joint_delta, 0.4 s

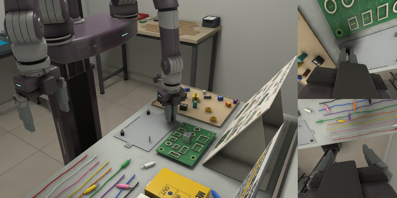R joints 45 20 21 112 0 27 -46, 299 -428 243, 0 1 -100, 0 -100 -1, 94. L joints -27 60 23 86 0 10 -4, 404 15 28, 0 0 -100, -51 -86 0, 12. Torso joints 827. Base. Camera 833 -740 606, -50 71 -50, 82 57 -2

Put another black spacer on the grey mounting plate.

L501519500485500496499488 B500500500
